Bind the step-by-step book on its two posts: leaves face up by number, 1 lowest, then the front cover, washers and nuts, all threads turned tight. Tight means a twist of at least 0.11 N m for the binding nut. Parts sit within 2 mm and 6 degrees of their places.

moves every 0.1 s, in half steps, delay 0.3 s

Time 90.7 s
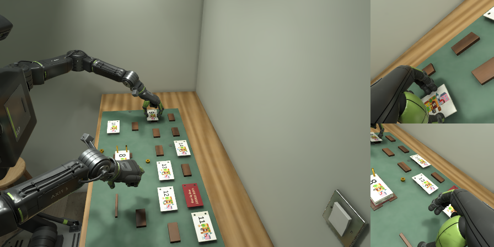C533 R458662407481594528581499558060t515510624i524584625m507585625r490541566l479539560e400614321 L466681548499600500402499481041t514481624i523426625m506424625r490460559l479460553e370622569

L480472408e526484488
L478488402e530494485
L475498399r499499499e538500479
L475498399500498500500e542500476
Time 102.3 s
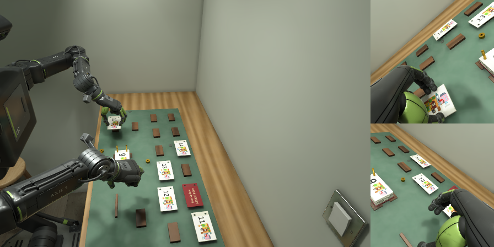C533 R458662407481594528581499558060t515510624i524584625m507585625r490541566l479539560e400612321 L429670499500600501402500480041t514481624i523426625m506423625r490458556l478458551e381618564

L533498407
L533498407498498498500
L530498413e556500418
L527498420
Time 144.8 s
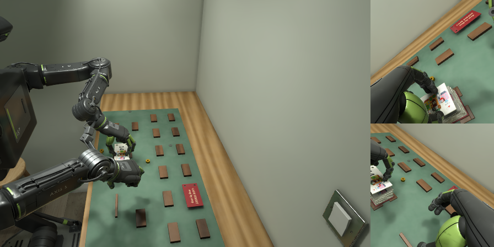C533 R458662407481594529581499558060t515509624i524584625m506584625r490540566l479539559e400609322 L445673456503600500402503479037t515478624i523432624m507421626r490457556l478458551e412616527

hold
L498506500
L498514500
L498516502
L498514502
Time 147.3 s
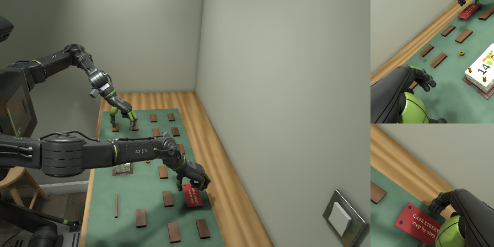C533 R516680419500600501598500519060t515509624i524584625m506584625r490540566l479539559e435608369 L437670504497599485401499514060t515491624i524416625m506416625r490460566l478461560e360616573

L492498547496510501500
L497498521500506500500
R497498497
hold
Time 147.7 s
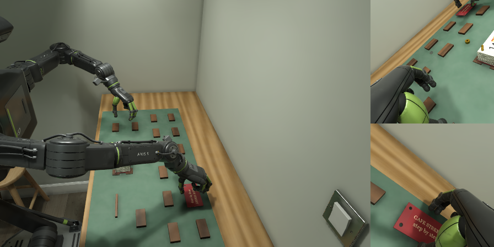C533 R517682420501600500598499518060t515509624i524584625m506584625r490540566l479539559e436609370 L434670522494598480403499526060t515491624i524416625m506416625r490460566l478461560e347618576

hold
hold
hold
L497498497
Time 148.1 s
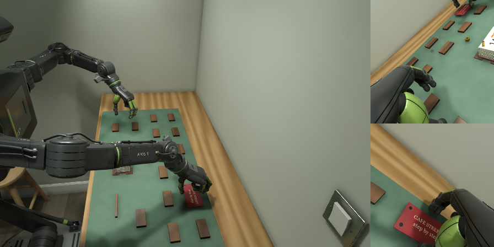C533 R517682419501600500598499518060t515509624i524584625m506584625r490540566l479539559e436609370 L434670523494598480404499528060t515491624i524416625m506416625r490460566l478461560e347618576

R499498496
L497498497
hold
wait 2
R498504498
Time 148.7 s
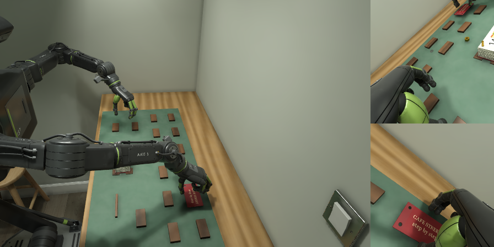C533 R517682419501600500598499518060t515509624i524584625m506584625r490540566l479539559e435609370 L434670523494598480404499528060t515491624i524416625m506416625r490460566l478461560e347618576

R498512498
R498514498
R498512498
R498506498
hold
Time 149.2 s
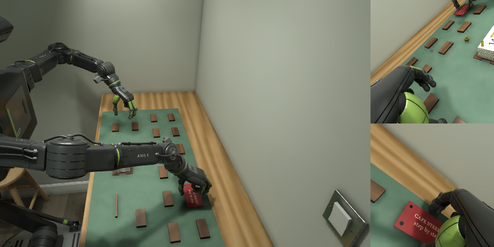C533 R517684419501600500598499518060t515509624i524584625m506584625r490540566l479539559e436610370 L434670523494598480404499528060t515491624i524416625m506416625r490460566l478461560e347618576

hold
Rt500512500i500488500m500488500
hold
Rt500512500i500489500m500489500
Rt500503500i500499500m500499500
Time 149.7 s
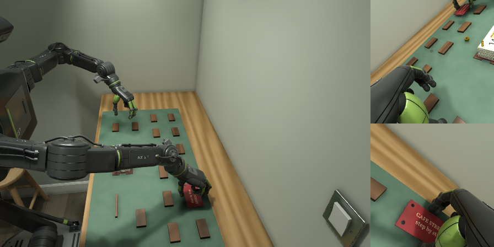C533 R517685419501600500598499518060t515509624i524584625m506584625r490540566l479539559e436610370 L434670523494598480404499528060t515491624i524416625m506416625r490460566l478461560e347618576

Rt500508499i500499500m500497499r500500497l500501498
Rt501509498i499498499m500496498l501500497
Rt501510498r500500497l501501497
Rt501511498i499497499m500494498r500500497l501501498
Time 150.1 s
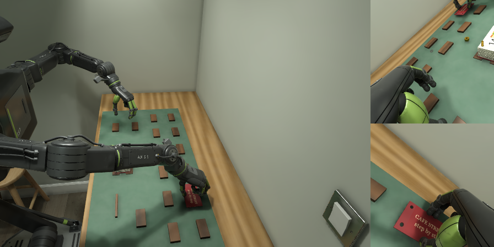C533 R517685419501600500598499518042t515518625i524573625m507575626r490540566l479539559e436610370 L434670523494598480404499528060t515491624i524416625m506416625r490460566l478461560e347618576

Rt501512498i500496499r500500497l500500498
Rt501513497i500495499r500500497l500500498
R498490498
R498472498t501514497m499493498r500501497l500501498
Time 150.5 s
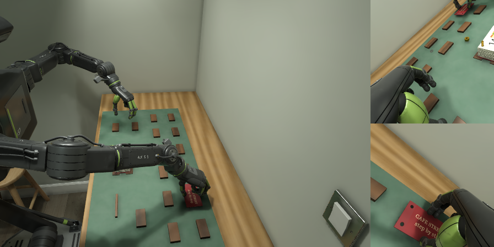C533 R517685419501600500598499518042t515518624i523574625m507576625r490540561l479540555e436610370 L434670523494598480404499528060t515491624i524416625m506416625r490460566l478461560e347618576

R492450502
R481432508e492460490
R462432521t502514498r500501498l500501498e490452490
R438452534e486460485
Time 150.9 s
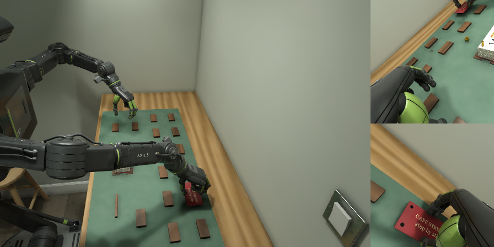C533 R516680419500600500598499518042t514518624i524574625m506576625r490541558l478540553e435608369 L434670523493598480404499528060t515491624i524416625m506416625r490460566l478461560e347618576

R421474542e490480482
R414486548r499501499e492484490
R412496548e494480501
R412500548
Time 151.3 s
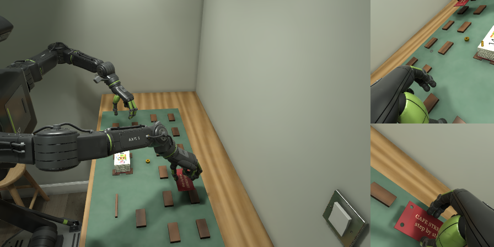C533 R504669427501600501598499518042t514519624i524574625m506576625r490542556l478541551e432599365 L434670523494598480404499528060t515491624i524416625m506416625r490460566l478461560e347617576

R412498548 L500496498
R409498551
R410498549e503482532
R410500549
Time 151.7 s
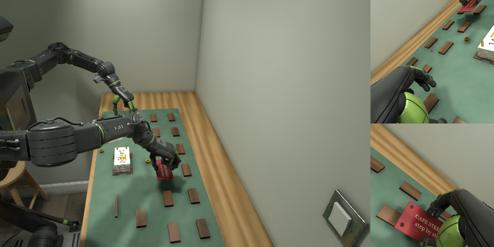C533 R485669438501600500598499518042t514519624i524574625m506576625r489542556l478542551e431595366 L434670523494598480404499528060t515491624i524416625m506416625r490460566l478461560e347618576

R410500549
R410498549502502500500
R414498546e505490552
R420500544e503486559
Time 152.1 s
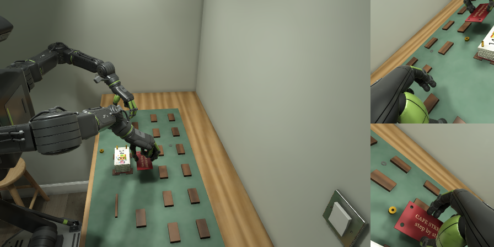C533 R465669449501600500598499518042t514519624i524574625m506576625r489542556l478542551e432592374 L434670523494598480404499528060t515491624i524416625m506416625r490460566l478461560e348618576

R436502535
R456508522
R475508510
R490504502
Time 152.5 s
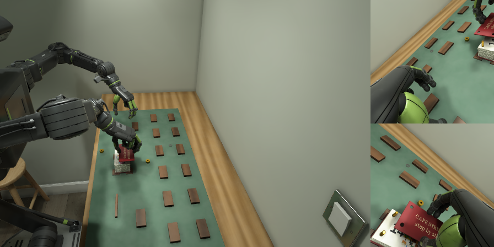C533 R448669459502600501598498517042t514519624i524574625m506576625r489542556l478542551e433590385 L434670523494598480404499528060t515491624i524416625m506416625r490460566l478461560e348617576

hold
hold
hold
R502500498
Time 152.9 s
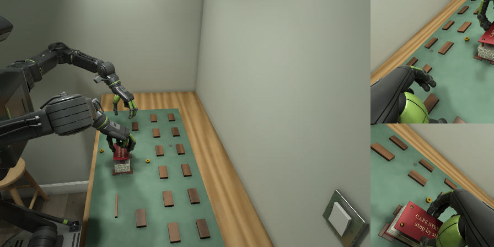C533 R445671461501600501598499517042t514519624i524574625m506576625r489542556l478542551e434591388 L434670523494598480404499528060t515491624i524416625m506416625r490460566l478461560e348617576

hold
R502502498
R500502498
R500504498
R498504498
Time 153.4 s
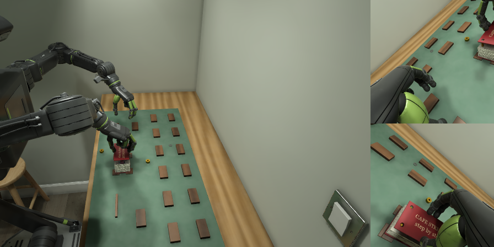C533 R446672461501600501598499517042t514519624i524574625m506576625r489542556l478542551e434591388 L434670523494598480404499528060t515491624i524416625m506416625r490460566l478461560e348617576

hold
hold
hold
R499504496
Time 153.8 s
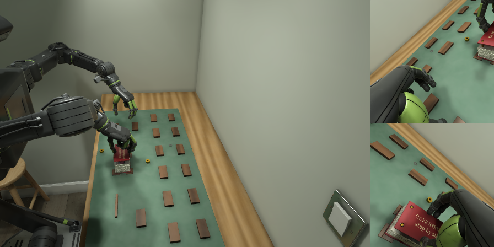C533 R446672461501600501598499517042t514519624i524574625m506576625r489542556l478542551e434592388 L434670523494598480404499528060t515491624i524416625m506416625r490460566l478461560e348617576

R499512496
R498514498
R498512498
hold
hold
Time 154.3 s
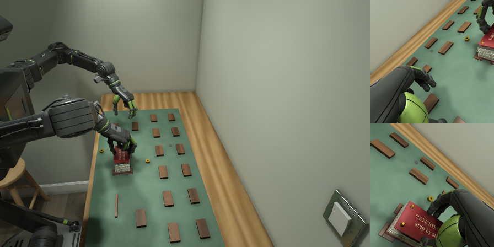C533 R446675461501600501598499517042t514519624i524574625m506576625r489542556l478542551e435593388 L434670523494598480404499528060t515491624i524416625m506416625r490460566l478461560e348617576

hold
Li499499500m500501500
Lt500505501i498493501m499510497
Lt500513501i495486501m499532479
Lt500518499i494485499m500537461
Lt500516498i493487497m501525457
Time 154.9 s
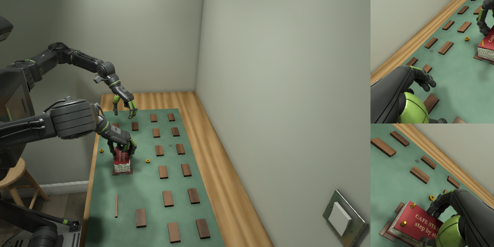C533 R446676461501600501598499517042t514519624i524574625m506576625r489542556l478542551e435594389 L434670523494598480404499528060t515491624i523415625m506417625r490460566l478461560e348617576

Lt500509498i496492497m501509472
hold
Lm500501496
hold
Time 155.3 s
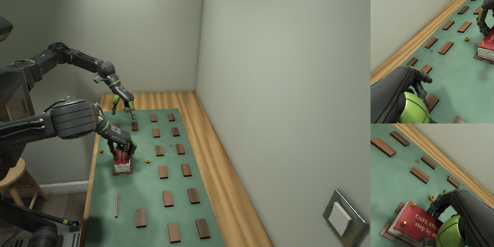C533 R446676461501600501598499517042t514519624i524574625m506576625r489542556l478542551e435594389 L434670523494598480404499528070t515511623i516396624m506455582r490460566l478461560e348617576

Li500497499
hold
hold
Rr500501500 L497500505500502500500t500494501i500504501
R500496498t501510499i500497500m500495499r500500501l500500501 L497504515502504500500t500484501i500512501
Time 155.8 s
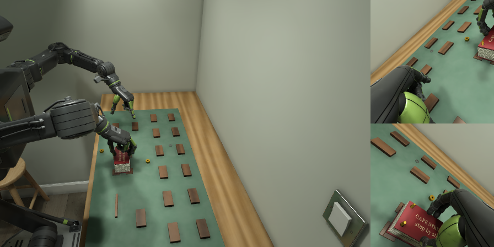C533 R446676461501600501598499517042t514519624i524574625m506576625r489542556l478542551e435594389 L434670523494598480404499528070t515512623i515396624m506457575r490460566l478461560e348617576

R500484492t501500500i500504501m500502500r501497503l500499503 L497508525503506497500t500484498i500512501
R504472481500498502500t501492500i500509500m500507500r500498505l500499505 L497510533503508497500t500487493i500508498
R510472455507490503500t500490500i500510500m500508500r500499508l501498507e488482429 L497512540505510497500t501488486i500509489
R515478429513482505500 L498514546507512496500t501490486i500511483
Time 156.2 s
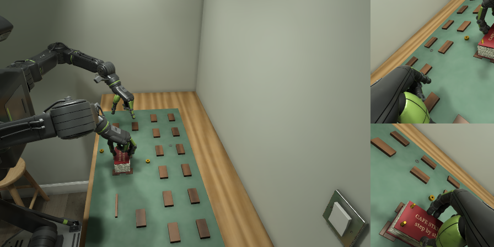C533 R446675461501600501598499517042t514519624i524574625m506576625r490542557l478541551e435593388 L434671525493598481405499530055t515501624i515406626m506457575r490460566l478461560e346618576

R517480410516478507500r500500504l501499503 L497518550507514496500t501488489i501510484
R520482405516478507500r500500502 L495518552507514496500t501488495i501510492
R520482405516478509500e437516362 L496518556507514496500t501487498i501510498
R520480407516478509500e425520375 L495520559505514497500i501512500
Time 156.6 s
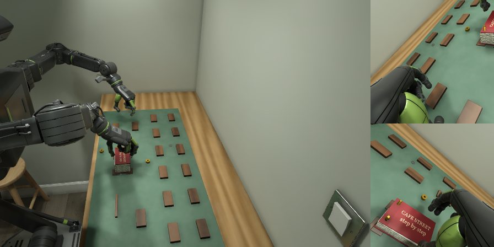C533 R449670450498600507596500527059t515510624i524584625m506584625r490540565l478539559e430592364 L434675536494599486407500538032t516485610i515420612m506457575r490460566l478461560e343619576

R522480407516478507500e421542384 L494520557505514497500t500502499i500501499m500500499l501500499
R522484405516478507500e421552401 L496520554508516498500t500505500i501504500l501500500
R521484409514478507500e427550422 L498516554509516496500t500503500i500501500
R521484420511480506500e440544444 L496518554507514496500t500500499i501506499m500500499r500500499l500500499
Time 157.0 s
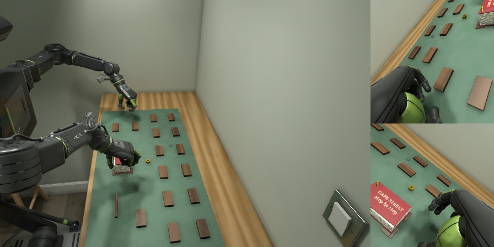C533 R453666429490598519590501543060t515509624i524584625m506585625r490540566l479539559e414599336 L433679548496599490412501547012t517472606i517433608m506457575r490460566l478461560e342620576

R513488440509484504500 L496518554507514496500t500497500i500502500m500500501r500500501l500500499
R507492459507488503500 L497518550507512496500t500496500m500500501l499500500
R503494479 L497518540505510497500r500500501l500500501
L497518525503508497500t500499500i500502500
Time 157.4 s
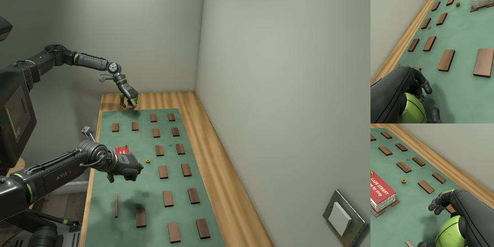C533 R458663411483595527583500555060t515509624i524584625m506585625r490540566l479539559e401608323 L432684561497600496418500557014t517475606i518435607m506457573r490460565l479461559e343621576

L497518513t501497499i501505498m500500498r500500498l501500499
L497514505t500499500i500502500m500499500r500500499l501500500
L498508500t500499500i500499500m500500501
Lr500500501
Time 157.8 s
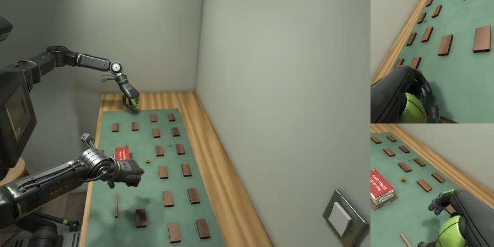C533 R458662407481594528581499559060t515509624i524584625m506585625r490540566l479539559e400609322 L432689569499600499422500563010t517472606i518436608m506457574r490460566l478461560e344622576

hold
hold
L502506498
L503514497
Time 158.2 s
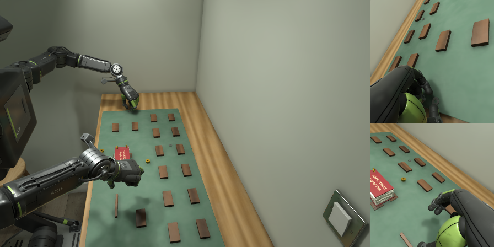C533 R458662407481594528581499559060t515509624i524584625m506585625r490540566l479539559e400609322 L432690569499600499422500563009t517471606i518436607m506457575r490460566l479461560e345623576

L502516498
L500514498
hold
hold
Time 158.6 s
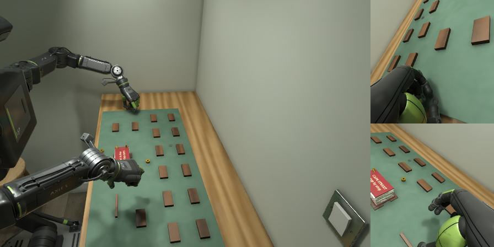C533 R458662407481594528581499559060t515509624i524584625m506585625r490540566l479539559e400609322 L433693569499600499422500563009t517471606i518436607m506457575r490460566l479461560e346623576

hold
Lt500495501i500504501
hold
Lt500496500
Lt500498500i500505500
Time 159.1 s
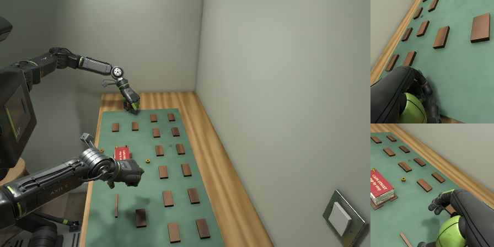C533 R458662407481594528581499559060t515509624i524584625m506585625r490540566l479539559e400609322 L433694569500600499422500563008t517470606i518437607m506457575r490460566l479461560e346624576

Lt500498500i500505500
hold
L496502501t500500498i500502498m500500499r500500499l500500499
Lt501498497i501503497m500500497r500500497l500500498
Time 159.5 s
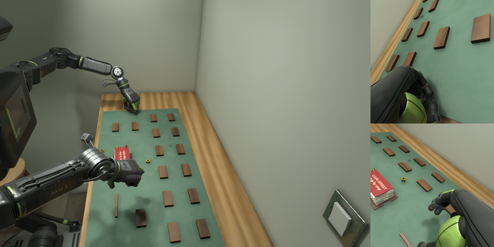C533 R458662407481594528581499559060t515509624i524584625m506585625r490540566l479539559e400609322 L433694569500600499422500563002t517466607i518440608m506457575r490460566l479461560e346624576

Ll500500497
Lt501496498i501504499m500500497r500500497
R498498498 Lm500500497r500500497l501500497
Lt500497499m500500497r500500497
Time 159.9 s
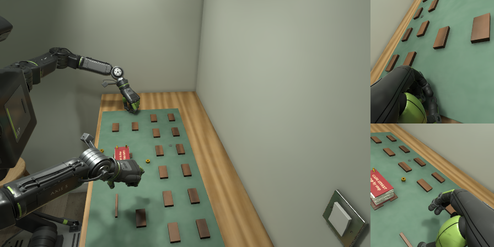C533 R458662407481594528581499559060t515509624i524584625m506585625r490540566l479539559e400609322 L433694569500600499422500563003t518467606i518441607m506457572r490460564l479461558e346624576

Lm500500497r500500497l501499498
L496494499
L496486499m500500497r500499498l500499498
L498472500
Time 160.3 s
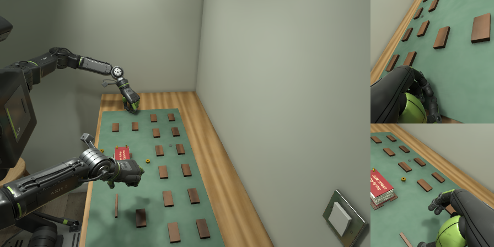C533 R458662407481594528581499559060t515509624i524584625m506585625r490540566l479539559e400609322 L433694569500600499422500563003t518466606i519441608m506457569r490460561l479461555e346624576

L501464494
R498498498502500500500 L500466465t500496498m500499498r499499499l500499499
L502470436500502500500
L503476413e498488502
